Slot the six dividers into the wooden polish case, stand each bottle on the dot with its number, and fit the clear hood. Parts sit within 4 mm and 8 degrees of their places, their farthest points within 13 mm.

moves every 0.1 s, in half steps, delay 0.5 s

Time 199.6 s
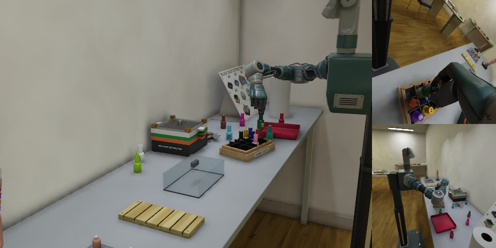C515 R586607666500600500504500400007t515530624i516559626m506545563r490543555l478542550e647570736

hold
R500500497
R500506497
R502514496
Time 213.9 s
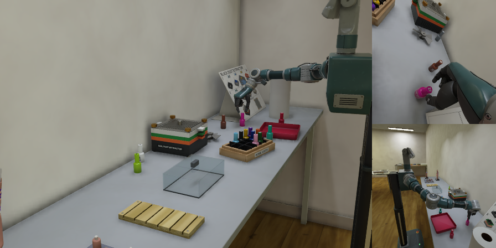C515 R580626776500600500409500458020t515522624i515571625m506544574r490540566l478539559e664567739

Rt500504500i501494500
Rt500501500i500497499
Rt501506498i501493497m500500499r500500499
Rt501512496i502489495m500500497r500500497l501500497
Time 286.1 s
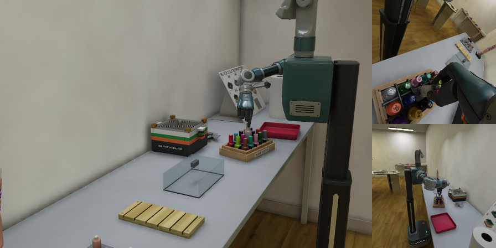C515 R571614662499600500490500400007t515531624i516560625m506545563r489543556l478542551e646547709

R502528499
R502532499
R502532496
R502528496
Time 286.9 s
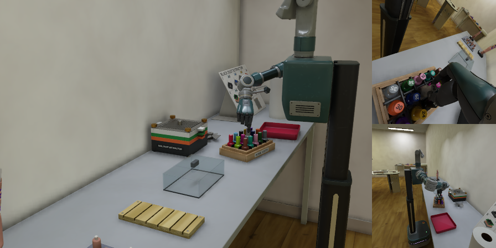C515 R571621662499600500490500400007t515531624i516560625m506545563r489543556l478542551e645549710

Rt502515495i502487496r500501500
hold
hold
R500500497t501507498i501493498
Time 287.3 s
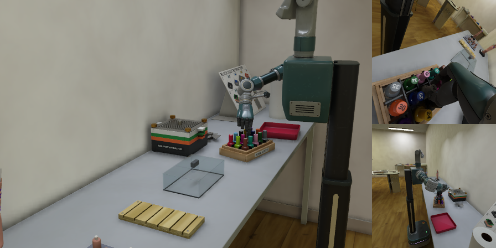C515 R571626662499600500490500400007t515531624i516560625m506545563r489543556l478542551e643551710

R500498497t500499500i500499500r500499500
Rt500499500i500501500
Rt500498500i500501500
Rt500498500i500502499
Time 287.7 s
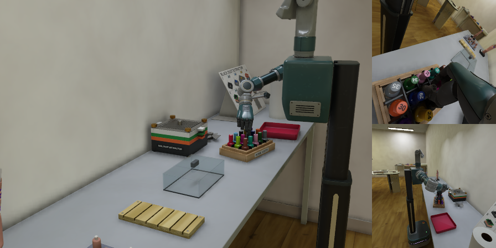C515 R571627662499600500490500400007t515531624i515561626m506545563r490543556l478542551e643551710

R502496496t500497500i500502499
R502492496t500493500i499509500m500499504r500499502l501498502
R500486497i499509500r500498506l500499502
R500474497i500507500m500499508l501498506
R500462497m500500505l500500504
R502460496m500500504r500500502l500499502
R502468496m500500502r500500502l500500502
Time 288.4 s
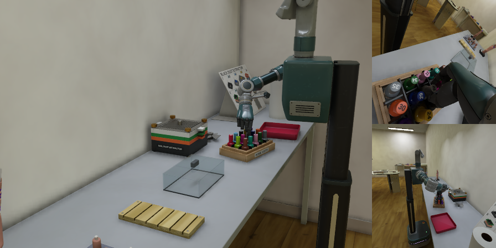C515 R571626662499600500490500400014t515526624i515565625m506545563r490542557l478541551e643551710

R500482497m500500502
Rm500500502r500500502
R500498497m500500502r500500502l501500502
Rm500500502r500500502
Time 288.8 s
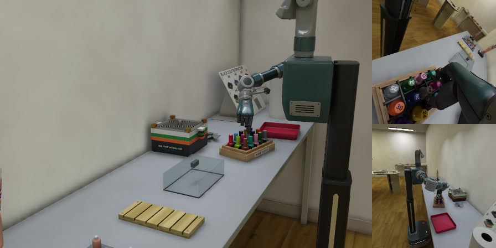C515 R571619662499600500490500400021t515522624i515572625m506544570r490540562l478540556e645549709

hold
Rt500497501i500505501m500500505
Rt500486502i501513502m499504521
Rt500475501i503525501m498525543
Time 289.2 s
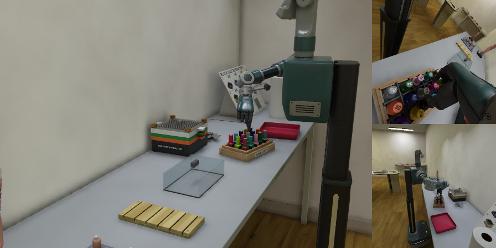C515 R571617662499600500490500400021t515521624i515572625m506544573r490540566l479539559e645548709

Rt500472498i507527499m497548546
Rt501479497i506517498m501557529
Ri505510498m502534509
Rm502520500
Rm501508499
R499500496t500502501i501497501m500498500
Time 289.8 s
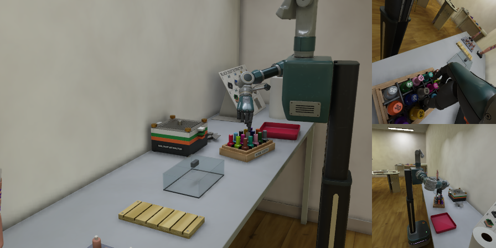C515 R571617662499600500490500400055t515503626i517591627m505555607r490540566l479539559e646548709

R490498483500496500500t499508501i501492500m500489499
R478496467500492500500t500513501i500489500
R461494447500486500500t500513501i500490500m500489500
R447492429500480500500i500490499m500488500e411564514
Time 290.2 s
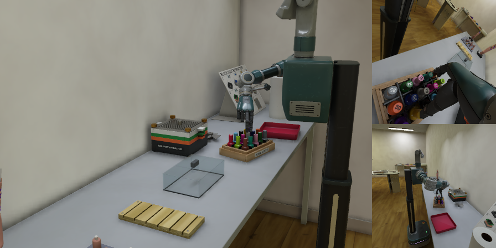C515 R571617662499600500490500400096t516488623i523605625m506600626r490540566l479539559e646548709

R438490417500474500500t500504499i500488500m500488500e380570507
R434488412500468500500t500503498i500489500m500488500e366568498
R435488413500466500500t500508499i500488500m500489500e360562482
R437490415500464500500t500510500i500495500m500495500e360552470
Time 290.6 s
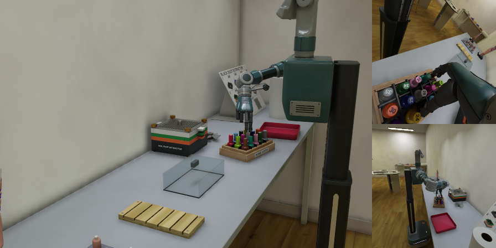C515 R569617659499600500493500400087t515494624i524596626m506595625r490540566l479539559e642551710

R441490417500462500500t500511500i500495500m500496500e365540459
R442490419500462500500t500501500i500499500m500499500e371528451
R444490422500464500500t500504500i500495500m500495500r500500499l500500499
R444490422498464501500i500499500m500499500r501500500l500499500
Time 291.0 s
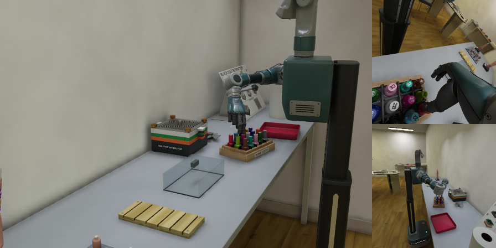C515 R557615643499600500512500401063t515504625i524582625m506581625r490540566l479539559e618566712

R444490422498462501500t500505500i500499500r500500501
R443490420500462500500t500502500r500500501l500500501
R442490419500462500500t500506499i500497499m500498499r500500499l500500499
R441490417500464500500t500502500i500501500m500501500r500500499l501500500
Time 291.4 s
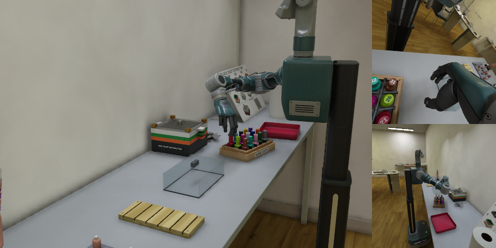C515 R542612624500600501541501409046t515514625i524575625m506574625r490540566l479539559e581576700

R437488415498466501500i500501500r499500500e416478398
R435490413500466503500r500500501l500500501e424470392
R439494415501470502500e434454395
R444504422500476500500e448456399
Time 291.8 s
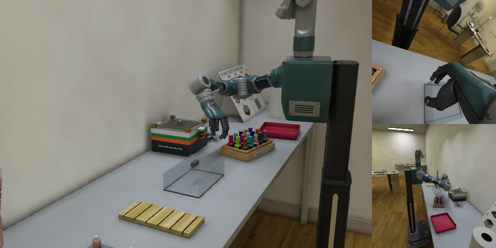C515 R530610608500600500565500424041t515518625i524573625m506573625r490540566l478539560e559577682

R456524441500484503500e466478418
R472544459500490503500e481490442
R486548478e489488468
R494538492e492486486
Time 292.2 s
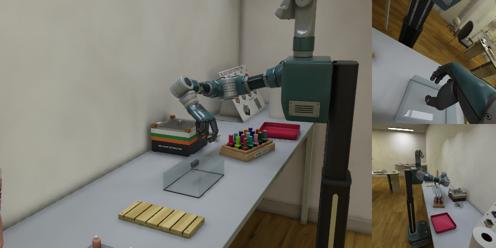C515 R516608590500600500582500443039t515519624i524574625m506574625r490540566l479539560e543571660

R500522497
R502506499
R502500499500498500500
R502498499
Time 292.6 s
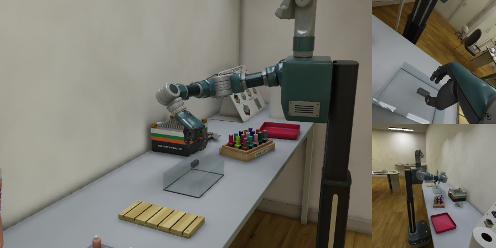C515 R507615578500600501588500452039t515519625i524574625m506574625r490540566l478539560e537566646

R503498498500500500500
hold
R503502500t500503500i500498500m500498500
R507514502t500506500i500496500m500495500
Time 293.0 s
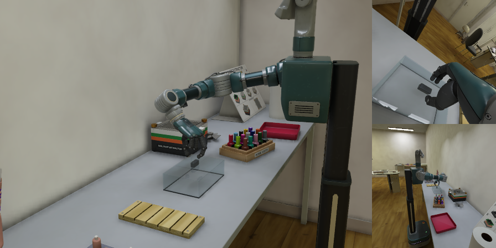C515 R507619578500600500588500452039t515519625i524574625m506574625r490540566l478539560e537566646

R510528503500498500500i500496500
R508534501t500505500i500496500m500495500
R504534499t500504500i500496500m500495500
R502528499t499504500i500496500m501495500
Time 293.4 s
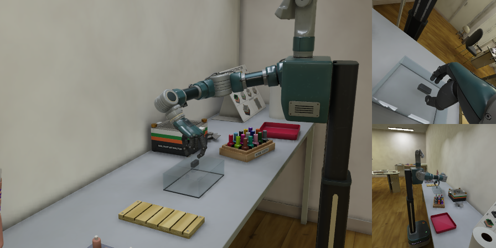C515 R507619578500600500588500453039t515519625i524574625m506574625r490540566l478539560e537566646

R502520499t499504500i500496500m501495500
R503510498t500505500i500496500m500495500
Rt500504500i500495500m500495500
Rt500505500i500495500m500495500
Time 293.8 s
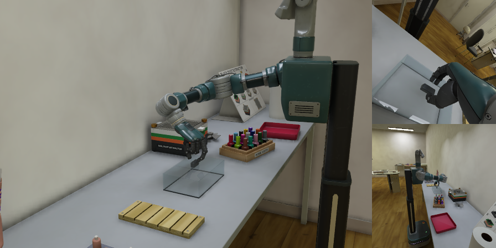C515 R508624579500600500589500454028t516526625i524569625m506568625r490540566l478539560e538570646

Rt500500499i500495500m500499500
Ri500495500
Rt500506498i500499499m500497498l501500499
Rt501515496i499496498m499493497r500500497l501501498
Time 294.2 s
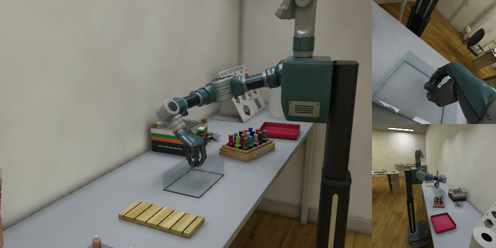C515 R508628578500600500588500453019t515530625i524565625m507563625r490540566l478539560e538571646

R503496500t502521494i498494497m499491496l501500497
R503482500t502520493i498492497m499490496r500500497
R503460500t502519494r500500497l500500497e498478507
R508434507i499491497r500500497e496462518
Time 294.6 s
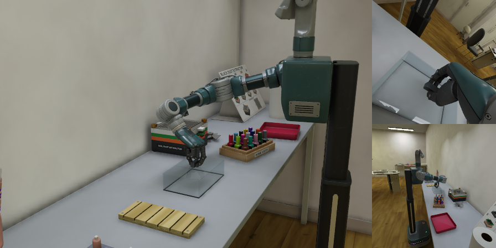C515 R508628578500600500589500453015t515530624i524559626m506561626r490540566l478539560e538571646

R516414515r500500497l501501498e499456533
R529412536500502500500r500500497l501501498e508462554
R542420553500504500500e518470571
R554438569500506500500r500501497l500500498e531478589
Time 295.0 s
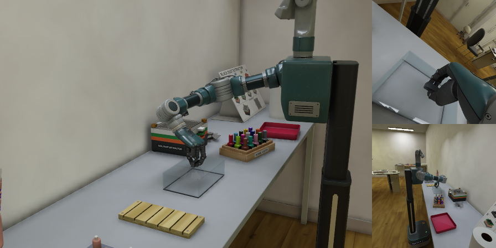C515 R508626579500600500589500454012t515533624i523560625m506560625r490540563l479539557e538569647

R562454576499506498500e540482595
R564468579499508498500t501518494l500501498e549492593
R565474581500508500500e558494591
R567478583502508499500r499501499l500501499e566496588
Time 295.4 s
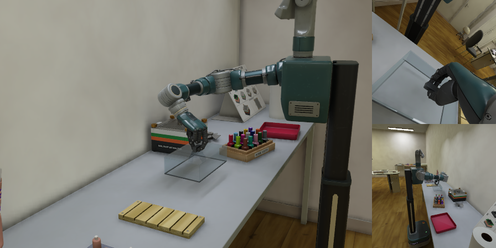C515 R512609584500600500588500453012t515533624i523560625m506560625r490540560l479540554e540561658

R567480583500508497500e573494585
R565480581499510498500e581492582
R565480581499510498500r500501499l500501499e587492577
R565478581502510499500e593492571
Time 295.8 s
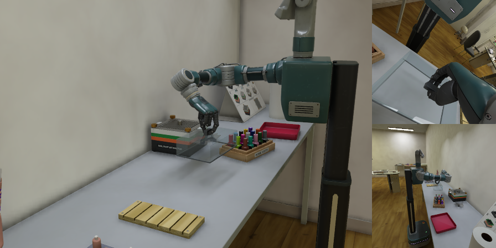C515 R525601601499600499585500448012t515533624i524560625m506560625r491541557l479541552e551558678

R565476581502508499500e597490563
R565478581502508499500e601486555
R564480579499508498500e610484550
R565478581499508498500
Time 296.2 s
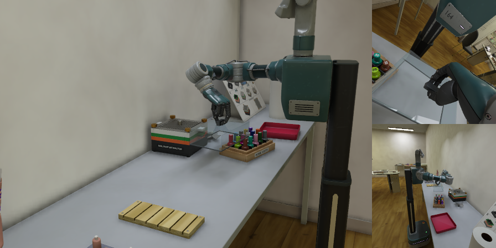C515 R537597617499600499582500443012t515533624i524560625m506560625r490542557l479541551e563557692

R565478581502508499500
R563484578502508499500
R558494571
R546516555502504499500
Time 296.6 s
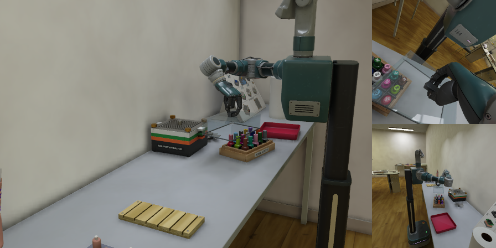C515 R552592637499600499578500437012t515533624i524560625m506560625r490542556l478542551e590554708

R532534536
R517540520
R506534508
R503520500
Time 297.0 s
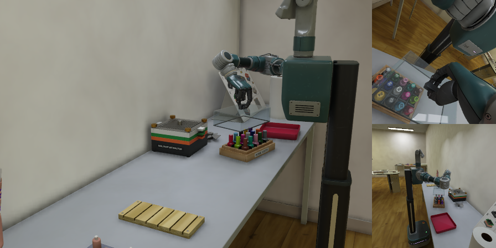C515 R566589655499600498574499433012t515533624i524560625m506560625r490542556l478542551e613552713

hold
hold
hold
R500514500498498501500
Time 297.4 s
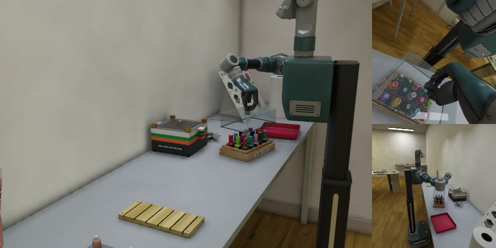C515 R571595662500600499573499432012t515533624i524560625m506560625r490542556l478542551e621553713

R500532500498496501500
R500546500498496501500
R502550499t500518494r500501500
R503544498
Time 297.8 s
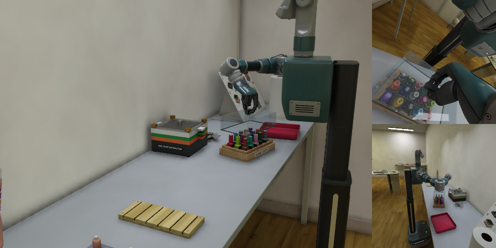C515 R572598663500600499573499432012t515533624i524560625m506560625r490542556l478542551e622554713

R502534496
R500518497
R500506497
hold
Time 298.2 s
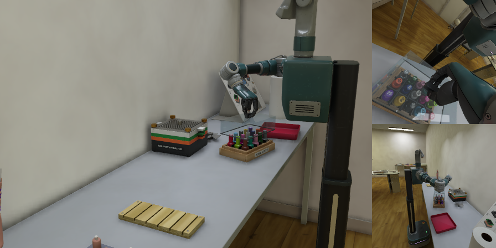C515 R571605663499600498575499434012t515533624i524560625m506560625r490542556l478542551e622555713

hold
hold
R502500496
R502504496502502499500e500496500
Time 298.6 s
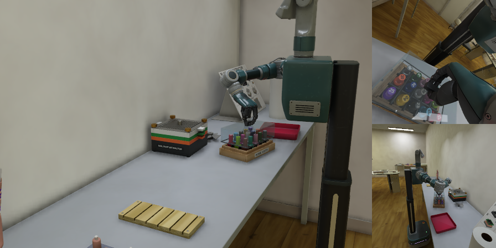C515 R571613663499600497575499434012t515533624i523560625m506560625r490543556l478542551e622557713

R502508496e497494500
R500508497
R502508496
R502508496
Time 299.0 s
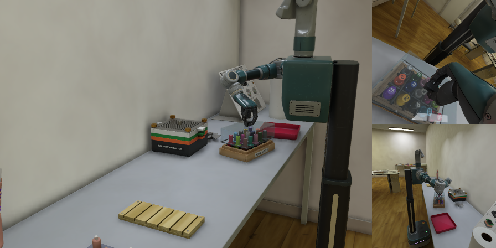C515 R571613663499600497575499434012t515533624i523560625m506560625r490543556l478542551e622557713

R500508497
R500508497
R500508497
R502508496
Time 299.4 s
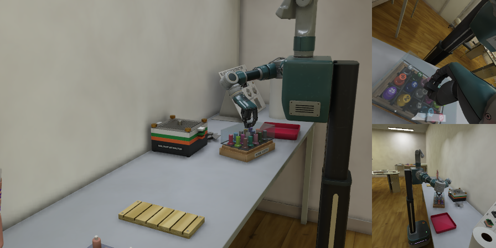C515 R572615663500600498574499433012t515533624i523560625m506560625r490543556l478542551e622557713

R503508498
R502506499
R500502497
Rm500489495
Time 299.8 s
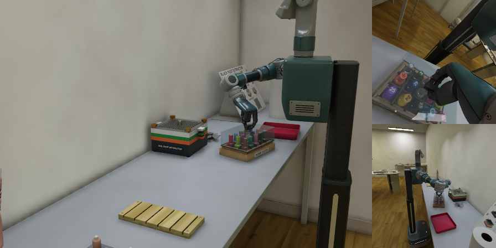C515 R572617663500600498574499433012t515533624i523560625m506560625r490543556l478542551e621557713

R502498496
hold
hold
hold
